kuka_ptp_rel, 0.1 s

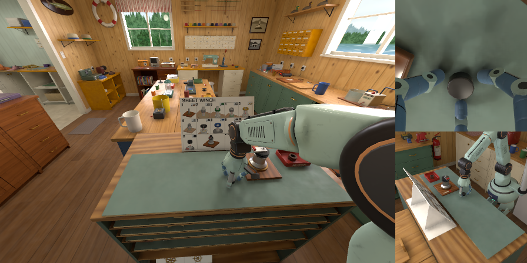R joints -6 8 106 -1 55 -85, 425 44 26, 1 0 -100, -2 100 0, 49, tips 0 -33 147, 28 16 146, -28 16 147. Torso joints 155. Base. Head -2 34. Camera 70 207 523, 82 -3 -57, -4 -100 0

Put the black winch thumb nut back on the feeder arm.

GRIP(30.5)
SET_thumb({thumb_x 0.0, thumb_y 6.0, thumb_z 0.0})
SET_index({index_x -5.0, index_y -3.0, index_z 0.0})
SET_middle({middle_x 6.0, middle_y -3.0, middle_z 0.0})
